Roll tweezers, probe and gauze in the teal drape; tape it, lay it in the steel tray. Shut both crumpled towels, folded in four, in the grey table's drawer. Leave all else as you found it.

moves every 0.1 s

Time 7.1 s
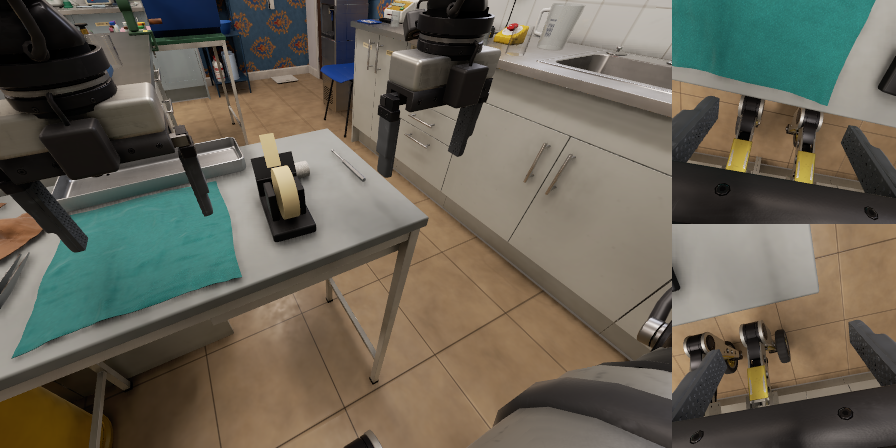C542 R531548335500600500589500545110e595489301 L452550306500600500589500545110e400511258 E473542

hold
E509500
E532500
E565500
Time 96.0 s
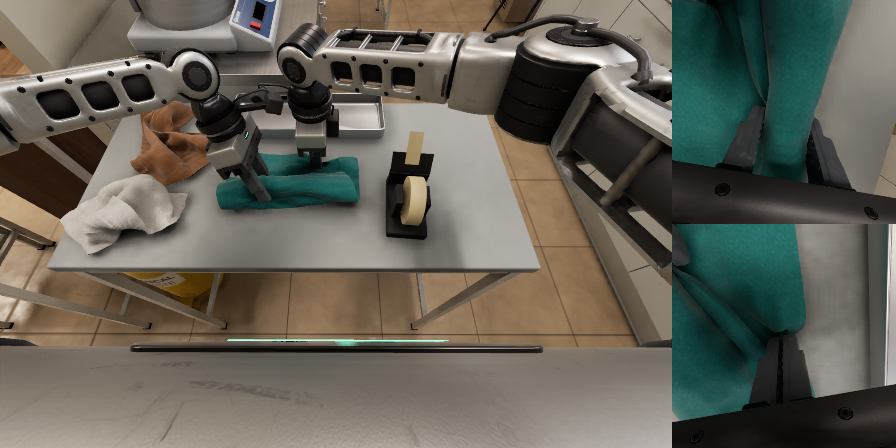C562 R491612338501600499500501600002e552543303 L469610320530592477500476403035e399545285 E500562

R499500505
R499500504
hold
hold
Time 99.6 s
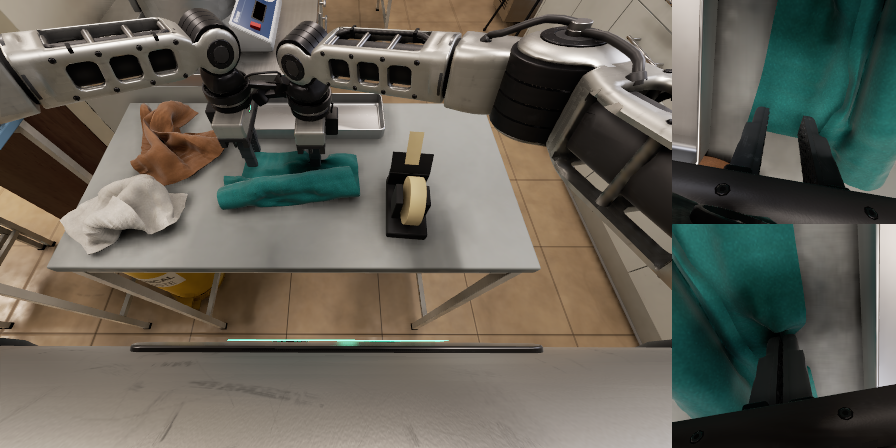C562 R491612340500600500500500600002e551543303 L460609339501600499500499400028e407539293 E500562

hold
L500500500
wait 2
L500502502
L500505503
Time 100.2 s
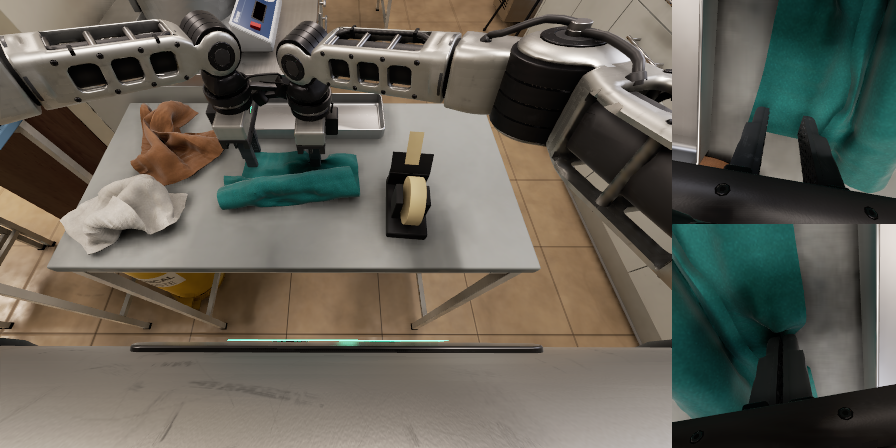C562 R491612340500600500500500600002e551543303 L460609340501600500500500400028e407540293 E500562

L500507504
L499507505500500501500
L500506504
L500505503
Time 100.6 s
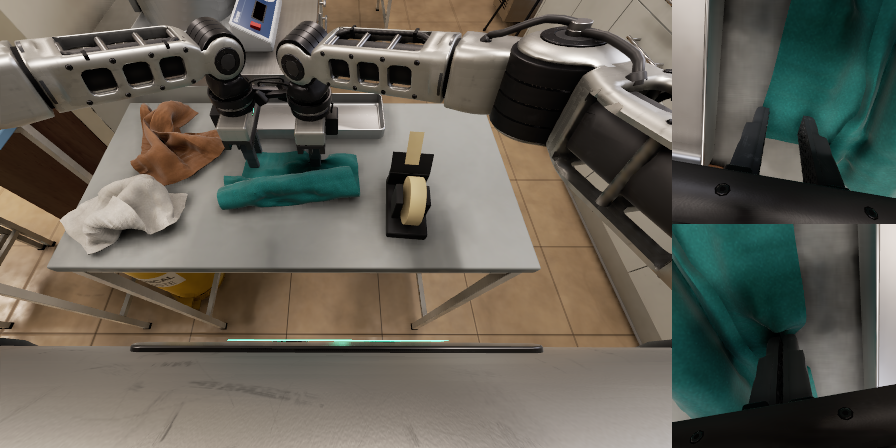C562 R491612340500600500500500600002e551543303 L460612342500600500500500400028e409541293 E500562

L500503502
hold
L500500500500500500497
hold
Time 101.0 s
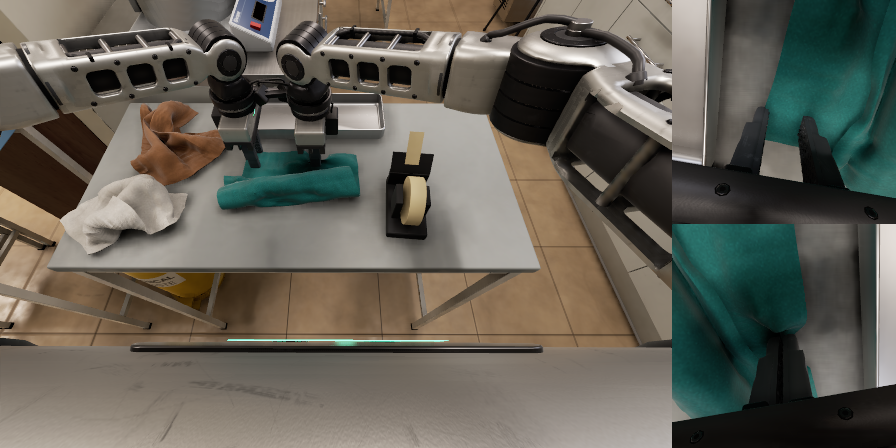C562 R491612340500600500500500600002e551543303 L460613342500600500500500400025e409541294 E500562

hold
hold
hold
L500501500500500500503
L500502500
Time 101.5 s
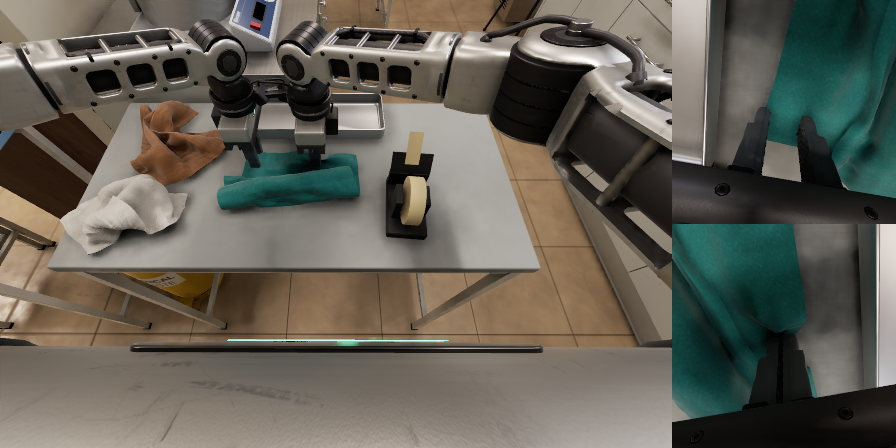C562 R491612340500600500500500600002e551543303 L460613342500600500500500400028e409541294 E500562

L500504500
hold
L500504500500500500496
L500504499
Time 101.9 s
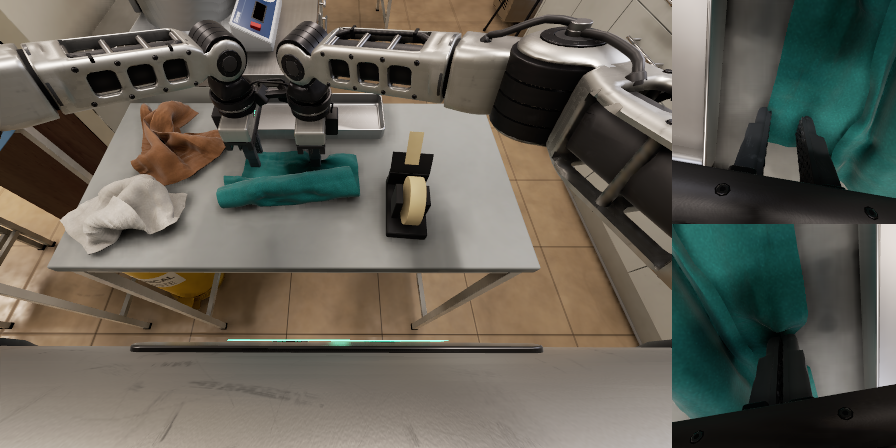C562 R491612340500600500500500600002e551543303 L460613343500600500500500400024e409542294 E500562

L500504498500500500495
L500503498
L500503498499500500495
L500504498
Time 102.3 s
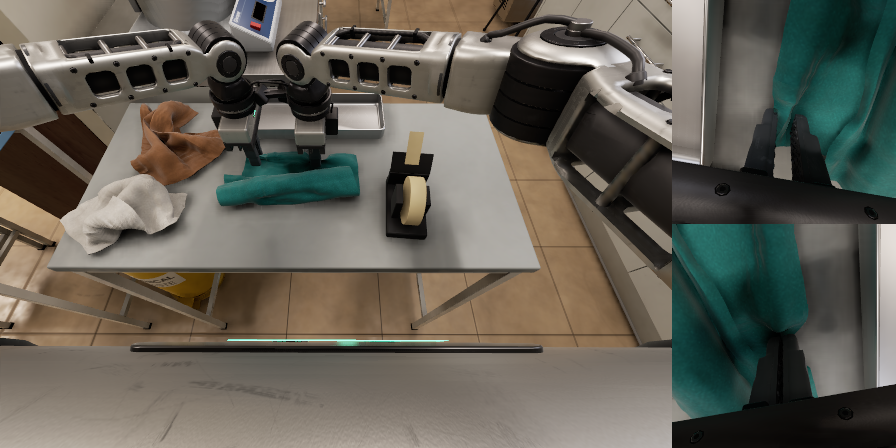C562 R491612340500600500500500600002e551543303 L460613342500600500500500400014e409541294 E500562

L500504498500500500496
hold
L499504498499500500497
L499503497
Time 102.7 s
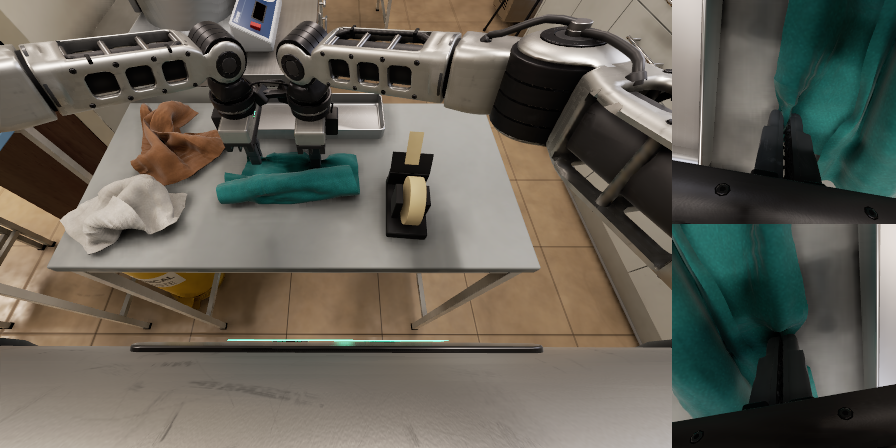C562 R491612340500600500500500600002e551543303 L460613342500600500500500400004e409542293 E500562

L499503497499500500497
hold
hold
hold
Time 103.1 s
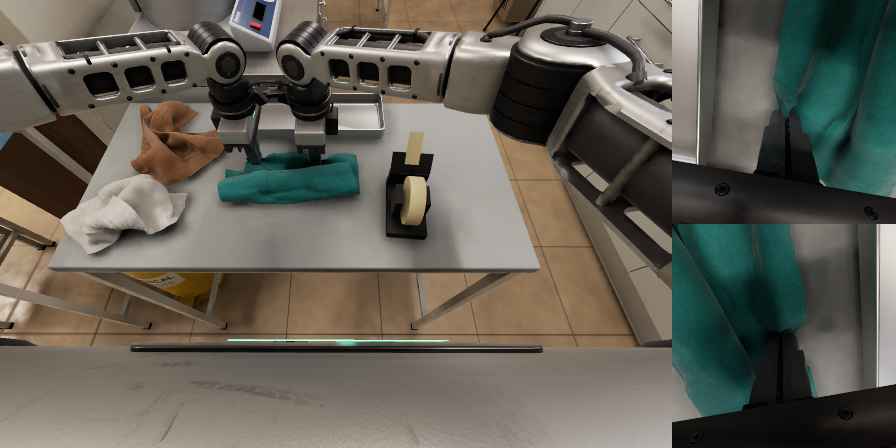C562 R491612340500600500500500600002e551543303 L460613341500600500500500400002e409542293 E500562

hold
L500503498500500500504
hold
hold
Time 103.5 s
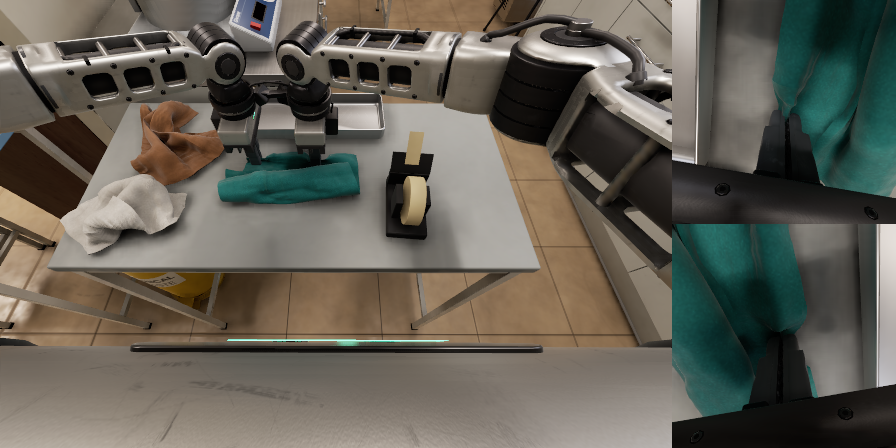C562 R491612340500600500500500600002e551543303 L460613341500600500500500400002e408542293 E500562

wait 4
R500499500 L499502499
R500498500 L499500499
R499497500 L499498498
R499495499 L499495498
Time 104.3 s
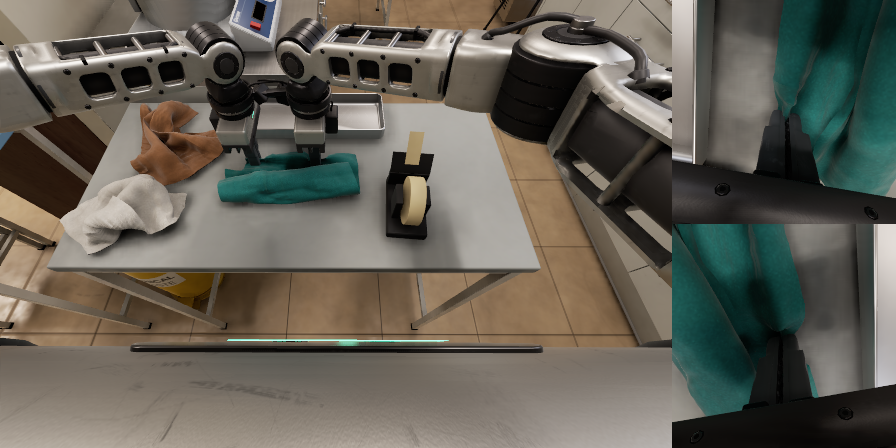C562 R491611339500600500500500600002e551542303 L460612340500600500500500400002e408541293 E500562

R499494498501499501500 L500493498
R499493497 L500492497
R499493497 L499491496
R499493497501500500500 L498491495
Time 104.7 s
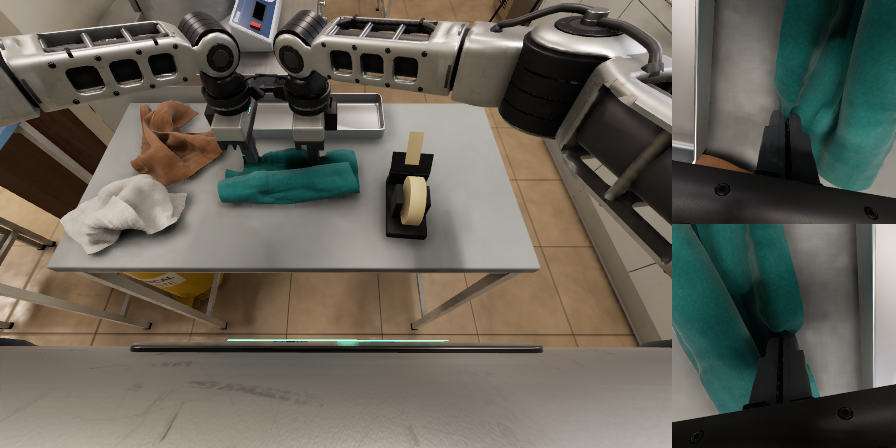C562 R490608338500600501499499600002e553541304 L459608339500600500500500400002e406540292 E500562

R499494496502501500500 L499491495502501500500
R499493495503500500500 L499492494503500501500
R499493495503500500500 L498492493503500500500
R499494494503500500500 L498493493503500500500
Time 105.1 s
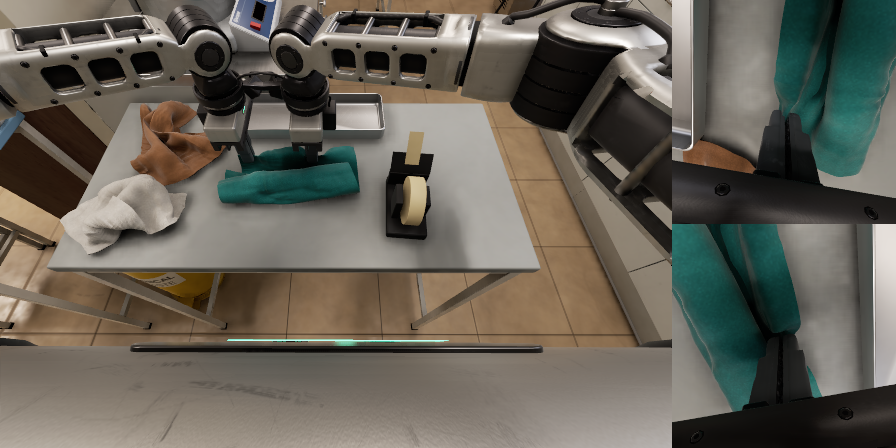C562 R490605336499600505499495600002e555539304 L459605336500600504500504400002e403538290 E500562

R499495493504500500500 L499494493504500500500
R499496494504500500500 L499495492504500500500
R498496494504500500500 L498495492504500500500
R498496494505500500500 L498496492505500500500
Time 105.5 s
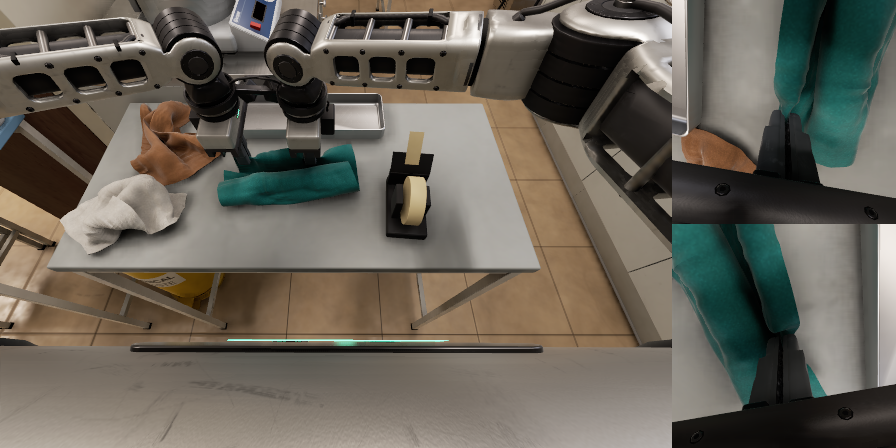C562 R489603333499599512499488599002e557538304 L458602332500599511500511401002e399537288 E500562

R498496493505500500500 L498497492505500500500
R499497493505500500500 L499497492505500500500
R499498493505500500500 L498497491506500500500
R499498492506500500500e501494501 L498498491506500500500
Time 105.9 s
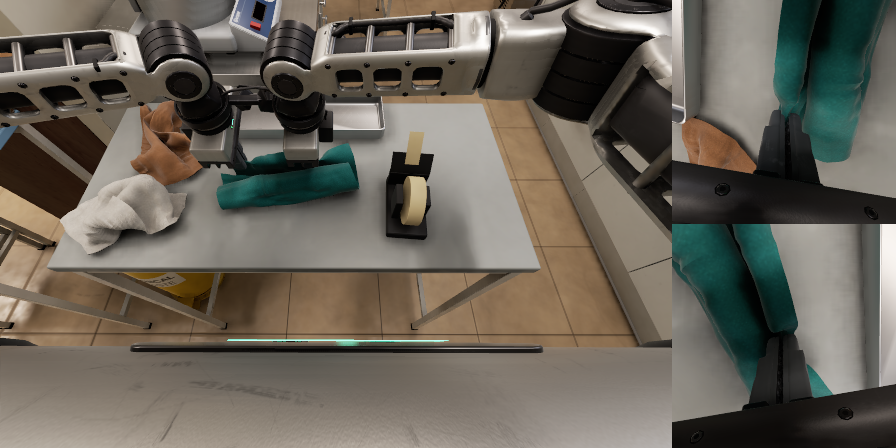C562 R488602330499598520500480598002e559537305 L457601329500598520500520402002e395537284 E500562

R498498492506500500500 L498498491505500500500
R498499492505500500500 L499499491505500500500
R498500492505500500500 L499500491505500500500
R498500492506500500500 L499501491505500500500
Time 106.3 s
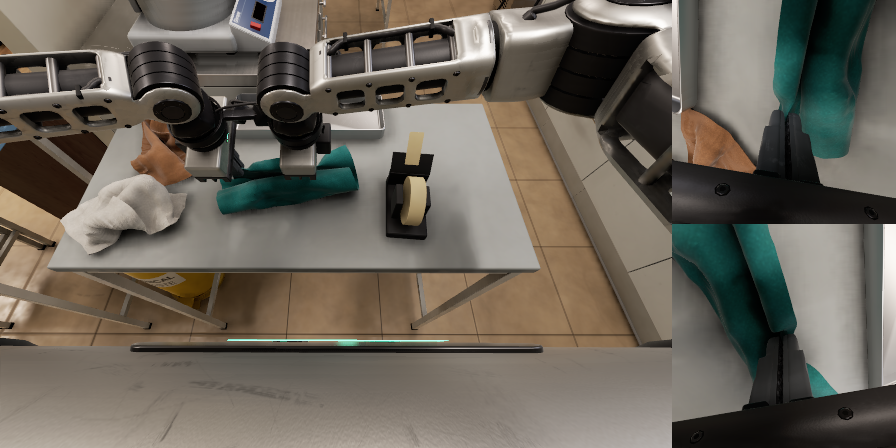C562 R488601326499596529500471596002e559536305 L457601325500596528500528404002e392537281 E500562

R499500491506500500500 L499501491506500500500
R499500492505500500500 L499501492505500500500
R499501493504500500500 L499501494504500500500
R499501495503500499500 L499501495503500500500
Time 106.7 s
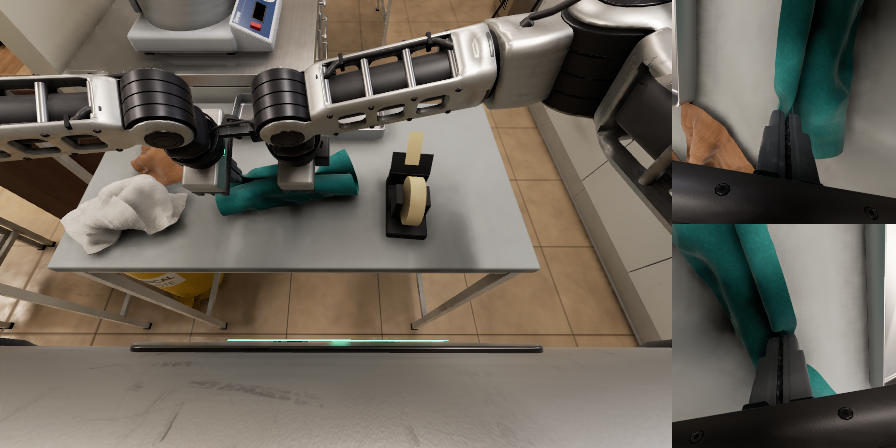C562 R487601323499593536500464593002e559536305 L456601321500594535500535406002e390538278 E500562

R499501496502500499500 L499501496503500500500
R500500497501500500500 L499501497
R500501498501500500500 L500501498501500500500
hold
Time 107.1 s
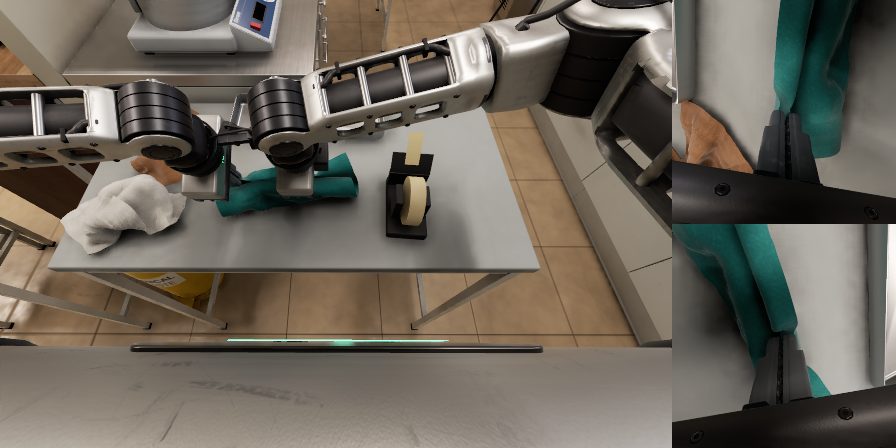C562 R487602322500593538499462593002e558536305 L456602320500593537500537407002e389538277 E500562

hold
hold
hold
R500499499501500500500 L500500500501500500500
